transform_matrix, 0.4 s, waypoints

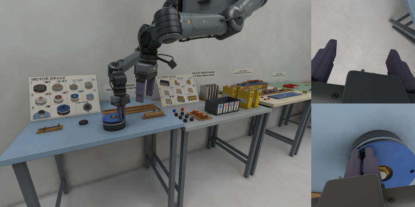R 509 -254 917, -1 0 -100, 99 -16 -1, 9. L 588 6 1095, 3 -12 -99, -94 -34 1, 82. Base. Camera 984 382 1238, -74 -60 -31, -63 78 0
right matrix: 0.155 0.988 -0.008 0.509 0.988 -0.155 0.000 -0.254 -0.001 -0.008 -1.000 0.917; gripper: 0.009
left matrix: 0.338 -0.940 0.033 0.588 -0.933 -0.340 -0.121 0.006 0.125 0.010 -0.992 1.095; gripper: 0.082
base: 0.000 0.000 0.000

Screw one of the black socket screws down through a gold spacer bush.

right matrix: 0.691 0.722 -0.001 0.509 0.722 -0.691 -0.003 -0.254 -0.003 0.001 -1.000 0.917; gripper: 0.007
left matrix: 0.338 -0.940 0.033 0.588 -0.933 -0.340 -0.121 0.006 0.125 0.011 -0.992 1.095
